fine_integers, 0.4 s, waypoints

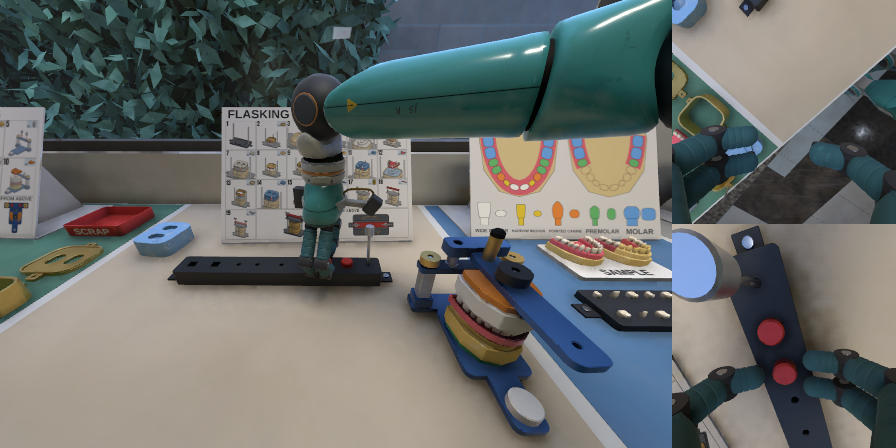R 506 15 831, 0 -1 -100, -97 24 -1, 29, tips 0 -24 129, 12 22 130, -12 23 131. L 328 356 1040, 0 -1 -100, -74 -67 1, 39, tips 0 28 129, 12 -28 130, -12 -28 130. Base. Head 0 28. Camera 199 0 1070, 88 0 -47, 0 -100 0
50579,1542,83114,19286,-24753,161,2923,0,-2369,12937,1152,2244,13042,-1151,2284,13062,32789,35585,103970,28607,-12711,42,3923,0,2850,12907,1152,-2785,13046,-1151,-2781,13018,0,0,0,-1,4878

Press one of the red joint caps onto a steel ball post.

50574,1519,83112,19277,-24756,157,1528,0,-1669,12937,1151,1479,13046,-1151,1518,13066,32794,35593,103950,28605,-12709,36,3917,0,2869,12910,1151,-2795,13038,-1152,-2792,13010,-7,4,0,6,4878
